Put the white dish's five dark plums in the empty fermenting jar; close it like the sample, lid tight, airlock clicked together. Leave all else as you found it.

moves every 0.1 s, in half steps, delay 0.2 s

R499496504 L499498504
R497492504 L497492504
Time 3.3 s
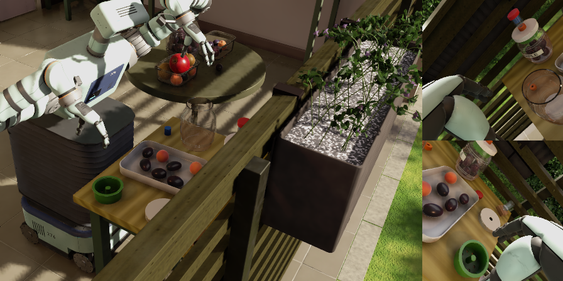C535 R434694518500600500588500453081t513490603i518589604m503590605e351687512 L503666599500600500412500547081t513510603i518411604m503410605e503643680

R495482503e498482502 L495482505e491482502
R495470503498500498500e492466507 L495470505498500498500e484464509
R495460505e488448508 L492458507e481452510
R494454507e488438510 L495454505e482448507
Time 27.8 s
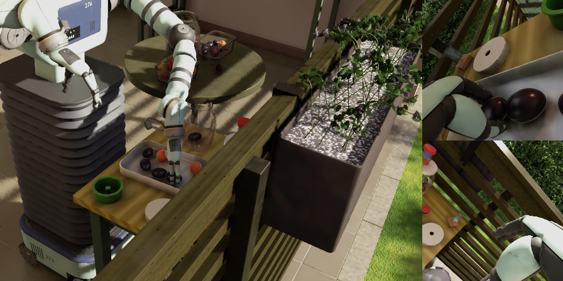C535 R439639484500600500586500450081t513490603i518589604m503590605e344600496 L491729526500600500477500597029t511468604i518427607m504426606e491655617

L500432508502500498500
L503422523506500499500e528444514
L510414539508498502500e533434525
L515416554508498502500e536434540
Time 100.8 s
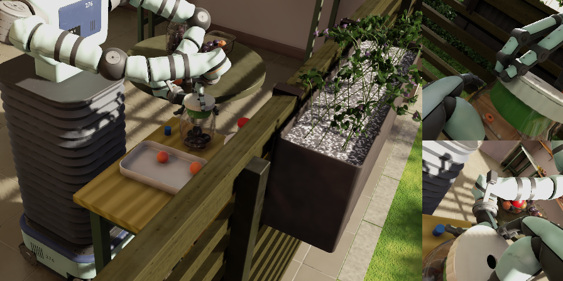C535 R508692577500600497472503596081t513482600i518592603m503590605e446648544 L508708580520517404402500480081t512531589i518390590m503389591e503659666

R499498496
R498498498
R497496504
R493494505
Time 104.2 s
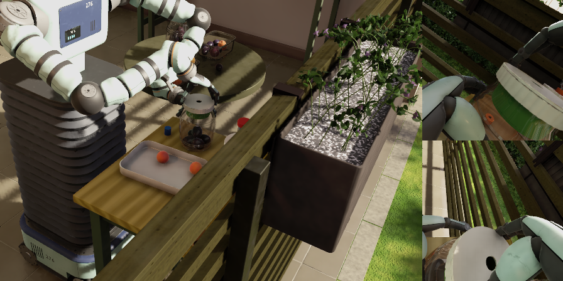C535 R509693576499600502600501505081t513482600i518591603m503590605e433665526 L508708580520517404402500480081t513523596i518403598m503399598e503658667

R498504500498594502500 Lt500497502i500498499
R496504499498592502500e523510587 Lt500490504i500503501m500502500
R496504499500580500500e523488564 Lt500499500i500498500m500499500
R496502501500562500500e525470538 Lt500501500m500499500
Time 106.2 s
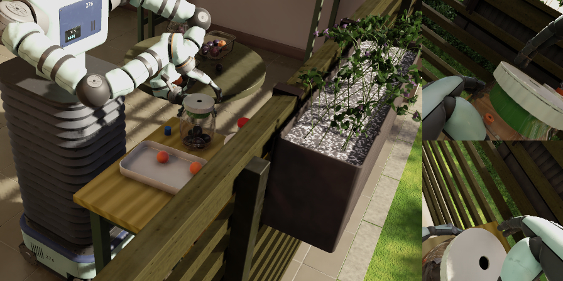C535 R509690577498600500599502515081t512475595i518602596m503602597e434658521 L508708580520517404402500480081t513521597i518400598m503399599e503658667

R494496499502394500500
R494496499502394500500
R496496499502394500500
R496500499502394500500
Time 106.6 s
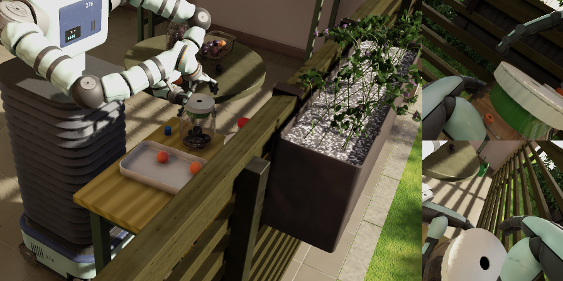C535 R508690577499600499557501582081t513476596i518603596m503603597e435656521 L508708580520517404402500480081t513521597i518400598m504400599e503658667

R494504501502396498500
R494512501502414498500
R496516499500438498500 Lm500502500
R494510499498468500500 Lt500500501
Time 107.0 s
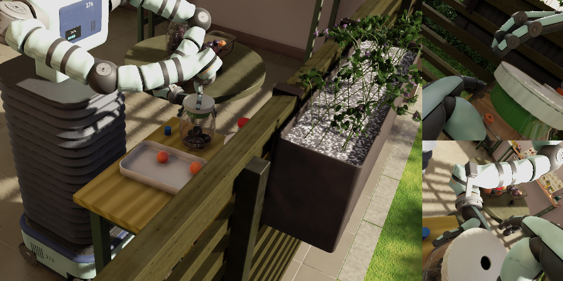C535 R508692577500600501486499599081t513476596i518603596m503603597e444650536 L508708580520517404402500480081t513521597i518400598m504400599e503658667

R494500499498490500500
hold
Lt499499500
hold
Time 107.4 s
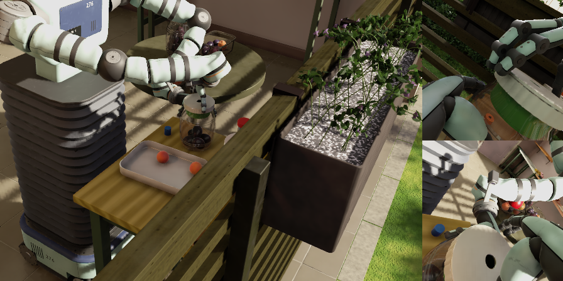C535 R508693577500600500471500596081t513476596i518603596m503603597e446648542 L508708580520517404402500480081t513521598i518400598m504400599e503658667

Lt499499500
hold
Lm500501501
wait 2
Rt500505503i500495504m500495504
Ri500495503
Ri500494504m500494504
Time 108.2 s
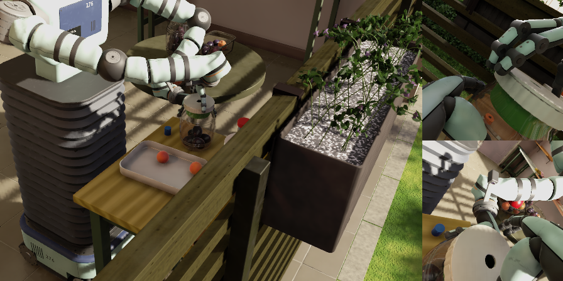C535 R508693577500600500471500596081t513476596i518603596m503603598e446648542 L508708580520517404402500480081t513521598i518400598m504400600e503658667

Rt500499500i500494504m500493504
Rt500497498m500493503 Lt499498500
Ri500493504m500494503
Ri500492503m500494501
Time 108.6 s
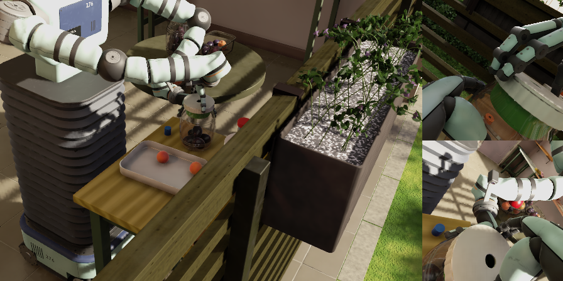C535 R508693576500600500472500596081t512479598i518596601m503595603e446648542 L508708580520517404402500480081t513521598i518400598m504400600e503658667

Ri500497501m500495501 Lt500499501
Rt500502501i500497501m500499500 Lt501500501
Rt500508504i500493503m500498501
Rt501515506i499488504m500495501 Lt499499501m499502500
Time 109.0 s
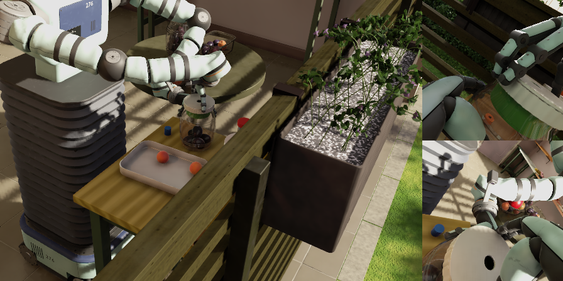C535 R508693577500600500471500596081t513477596i518591603m503590605e446648542 L508708580520517404402500480081t513521598i518400598m504400600e503658666

Rt501518506i499484504m500492501 Lt499499500
R496500499500510500500t500516505i499483504m500491501
R496500501500530500500t499514504i499482504
R496500499500554500500i499483504m501491501 Lm500501500
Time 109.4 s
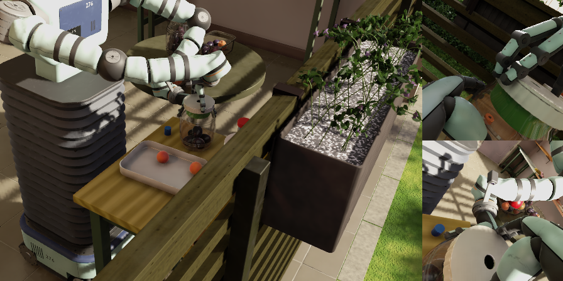C535 R508693577500600500474500597081t514482600i518591604m503590605e445648541 L508708580520517403402500480081t513521598i518400598m503400599e503658667

R498500498500576500500
R498500498500590500500
R496502497502596498500e456536438 Lm501502500
R496502497502594498500
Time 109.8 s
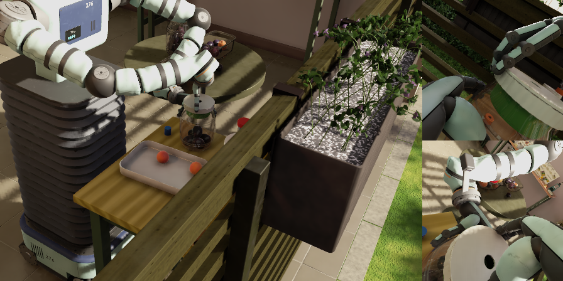C535 R508693577499600499527501596081t513483600i519591604m503590605e438656526 L508708580520517403402500480081t513520598i518400598m503400599e503658667

R498502500500594500500
R498502500500594500500e485508483
R498502500502594498500t501512503i498482504m501489501 Lm500500501
R498502500500596498500
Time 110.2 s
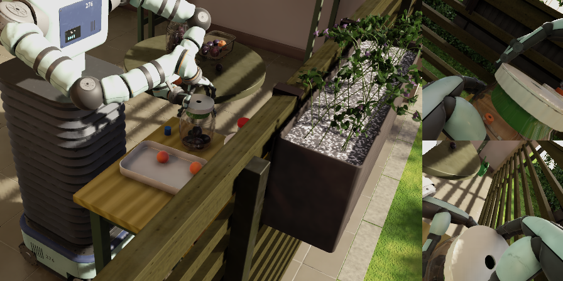C535 R508693577499600499583501555081t512483600i519591603m503591605e432658519 L508708580520517403402500480081t513521597i518400598m504401599e503659667

R496502499500596500500 Lt499499500m500499500
R496502499500594500500
R496502499498594500500
R496502499498596500500t501510502i498481504 Lt500500501
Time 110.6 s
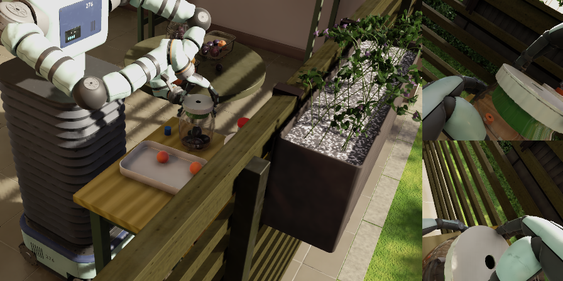C535 R508693576499600500599501487081t512483600i518591603m503591605e435659524 L507708580520517403402500480081t513520597i518400598m504401599e503659667

R496502501498596500500 Lt501500501
R496500501498586500500 Lt500499501
R495500503498570500500 Lt499498501
R493500503498546498500
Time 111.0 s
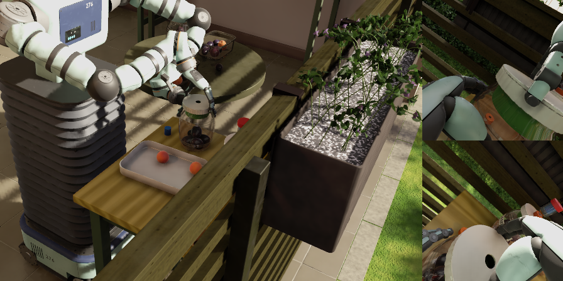C535 R509693576499600500568501426081t513483600i518591603m503591605e441661540 L508708580519517403402500480081t513522597i518400598m504400599e503658667

R494500501500522498500
R496500501500506500500
Rt499508502i498480504 Lt499497501
hold
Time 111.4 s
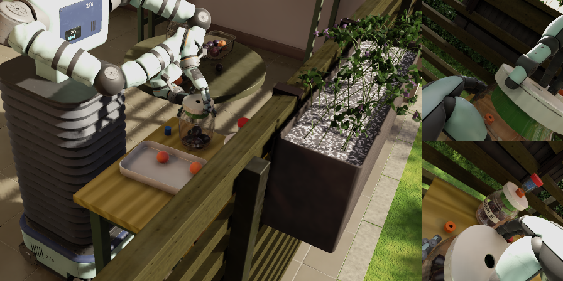C535 R509693576500600500551500414081t514483600i518591603m503591605e442661546 L508708580519517403402500480081t513522597i518400598m504400599e503658667

R496498501t500505502i499490503m501494501e503490496
R496492501500498500500t500501500i500501500m500501500e504484491 Lt500497501
R495486503500484500500t500500499i500501499e503480476
R496480501500460500500t499499499i500501499m500502499e499482457
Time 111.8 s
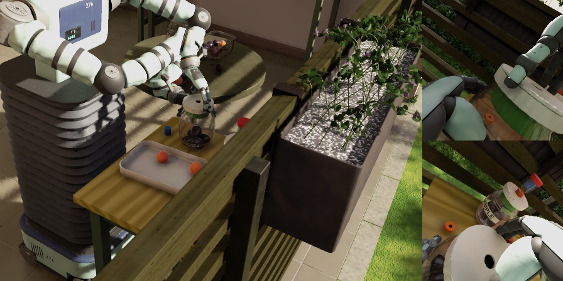C535 R509693576500600500551500414081t514482600i519592603m503591605e442660545 L508708580519517403402500480081t513521597i518400598m504400599e503658667

R496478501500434500500t497498499i500501499m500502498e488490440 Lt500498501
R496484501500412500500t498497499i500503499m500502498e477496426 L496496497t501498501
R496492501500398500500t501493496i500509494m500510493e469498422
R496496499502394500500t498495497i499507495m500509494e464500427
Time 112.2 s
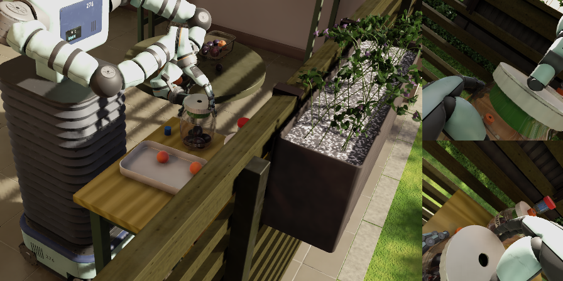C535 R508690576499600500585500447081t513481598i519595601m503594603e440657532 L508708580520517404402500480081t513520598i518400598m504399599e503659667

R498498500502392500500t498498498i499505496 Lt502499500m500502501
R498496500502392498500t500500499
R496496499502394498500 Lt503500500
R496498499502394500500t501500500 Lt502500500
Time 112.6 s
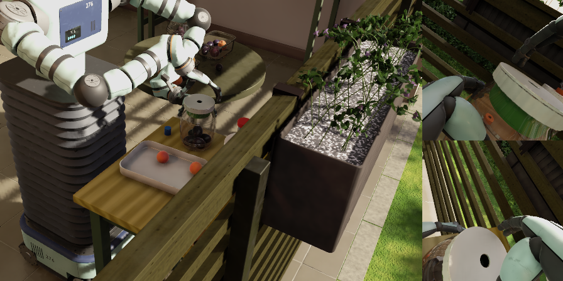C535 R508690577500600499597501526081t512476596i518602597m503603597e433657519 L508708580520517404402500480081t514520598i518400598m504399599e503658667

R496498499502394500500 Lm500502501
R498496500502394500500 Lt500501500m500503501
R498498502502394500500 Lt501501500
R496502501502394500500
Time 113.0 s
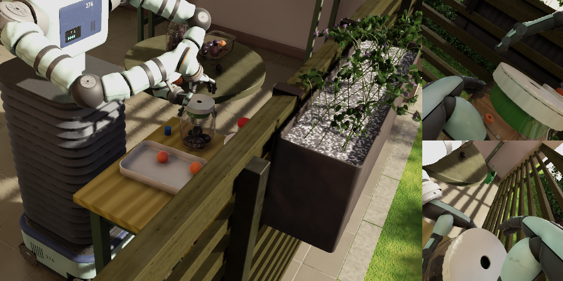C535 R508690576500600499548501588081t513476596i518602596m503603597e435655521 L508708580520517404402500480081t516520598i518400598m503400599e503658667

R494510501500406500500 Lt498500500
R496514501500426500500 Lt497500500
R494512501500452500500
R494504499498480500500 Lt497500500
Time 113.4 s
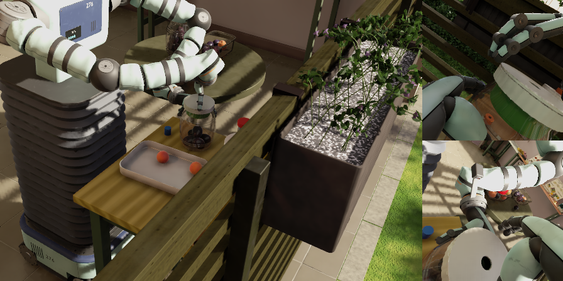C535 R508692577500600501480499598081t513476596i518602596m503603597e445649538 L508708580520517404402500480081t515521597i518400598m503401599e503658667

hold
R494498499
hold
Lt498499501
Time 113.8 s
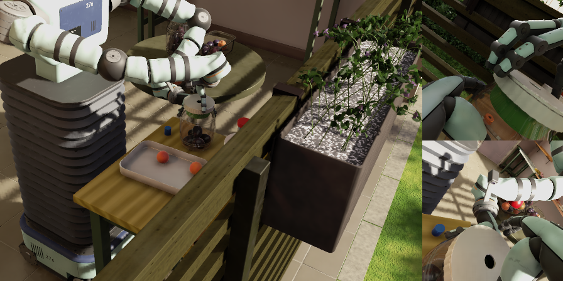C535 R508693577500600500472500596081t513476596i518602596m503603597e446648542 L508708580520517404402500480081t513521597i518400598m503401599e503658666

R496498499
R496500497
R497500495 Lt498499500
hold
R496498499 Lm500501501
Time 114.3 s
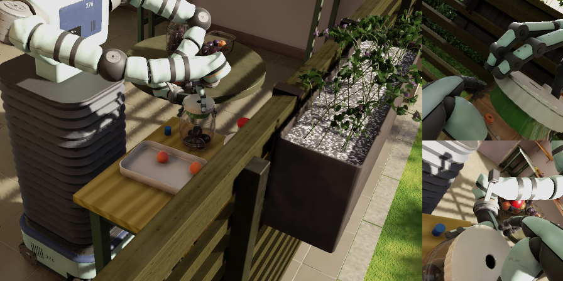C535 R508694576499600500472500596081t513476596i518602596m503603597e446648542 L508708580520517404402500480081t513521598i518400598m503401599e503658667

Lm500501500
hold
Rt501500502i500491506m500487507 Lt498499500
Rt501509506i500480507m500482506
Rt500518508i501478507m500481505
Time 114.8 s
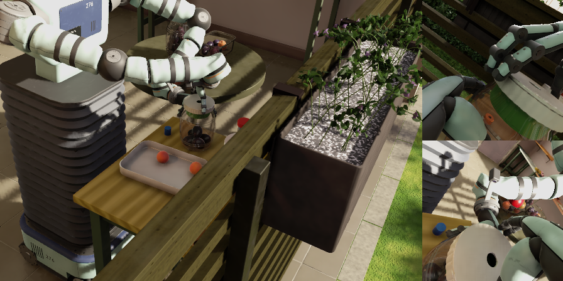C535 R508694576500600500472500596081t513477597i518600598m503600599e446648542 L508708580520517404402500480081t513521598i518400598m503400599e503658667

Rt503502501i502480505m499486505
Rt507506503i505487505m498490506
Rt505510505i505489504
Rt496512505m498495502 Lm500499500
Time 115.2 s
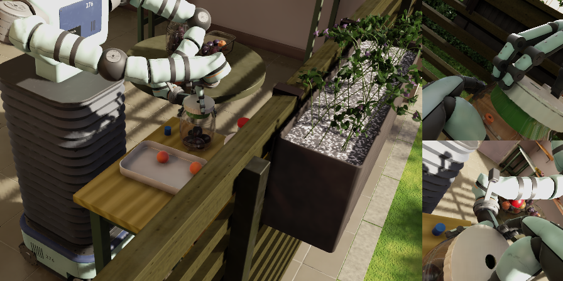C535 R508694577500600500472500596081t516477598i520587604m503587606e446647542 L508708580520517404402500480081t512520598i518400598m503401599e503658666

Rt489511504i501491502m499495502 Lm500499500
hold
Rt494509503
Rt499509504 Lt500501500
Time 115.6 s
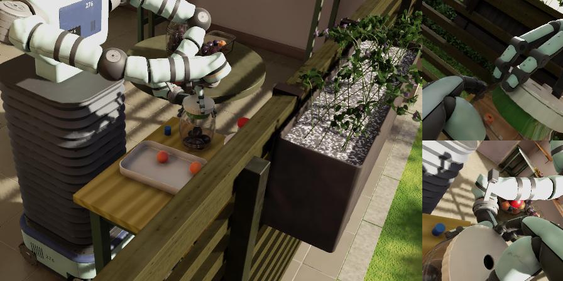C535 R508694576500600500472500596081t511479599i522588604m502588608e446647542 L508708580520517404402500480081t512520598i518400598m503400599e503658666

Lt501501500
hold
Lt502502500i501506504m500506505
Lt501494504
Lt500484507i501504503m500500504
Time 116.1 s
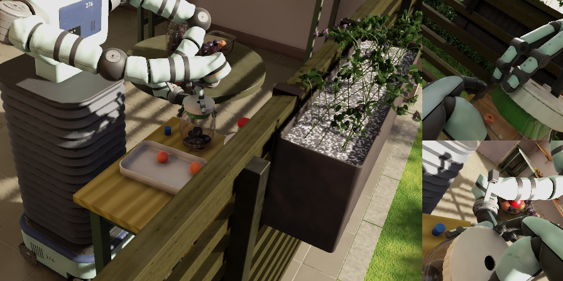C535 R508694576500600500472500596081t511478598i523588604m502588608e446647542 L508708580520517404402500480081t513521598i518401599m503401600e503658666

Lt498479506i500501500m500499501
Lt496469506i500503501m500508503
Lt493459506i499506503m500515504
Lt491461505i499509504m500517504
